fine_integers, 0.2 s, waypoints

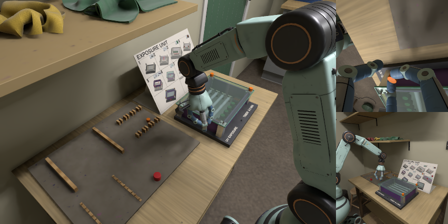R 355 -142 113, -26 -4 -97, 66 -73 -15, 23, tips 0 -26 147, 4 3 138, -25 13 148. Base. Camera 116 413 690, 44 -61 -66, -80 -60 2
35535,-14185,11263,-28424,-11225,3957,2346,0,-2624,14660,398,334,13755,-2452,1301,14846,0,0,0

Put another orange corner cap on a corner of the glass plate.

32509,-17450,11969,-27219,-13319,4603,1943,0,-2707,14665,113,386,13641,-2085,1155,14736,-8,0,0
